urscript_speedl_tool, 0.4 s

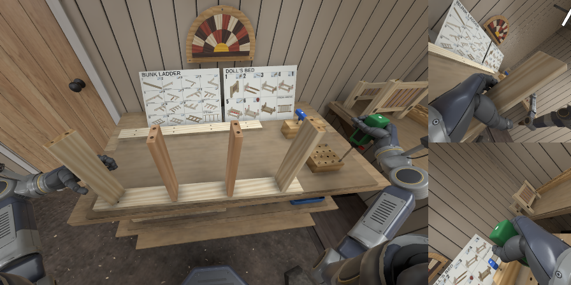R 505 328 443, -45 1 90, 89 -10 44, 0, tips 17 34 124, 21 48 115, 5 38 112, -10 44 114, -27 58 107. L -339 388 252, 95 0 -31, -31 5 -95, 84, tips 15 2 124, 21 -97 125, 4 -96 125, -12 -97 122, -28 -98 106. Base. Head -4 45. Camera 1394, 0 71 71, 100 0 0

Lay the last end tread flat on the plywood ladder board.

speedl(in_tool([0.000, 0.001, 0.000, 0.00, 0.00, 0.00]), a=5) # right
rq_move(255) # right
set_thumb([0.000, 0.000, 0.000]) # right
set_index([0.000, 0.000, 0.000]) # right
set_middle([0.000, 0.000, 0.000]) # right
set_ring([0.000, 0.000, 0.000]) # right
set_little([0.000, 0.000, 0.000]) # right
speedl(in_tool([0.002, 0.000, 0.010, -0.01, 0.01, 0.00]), a=5) # left
rq_move(33) # left
set_thumb([0.000, 0.000, 0.000]) # left
set_index([0.000, 0.000, 0.000]) # left
set_middle([0.000, 0.000, 0.000]) # left
set_ring([0.000, 0.000, 0.000]) # left
set_little([0.000, 0.000, 0.000]) # left
set_base([0.000, 0.000, 0.000])
set_head([0.00, 0.00])
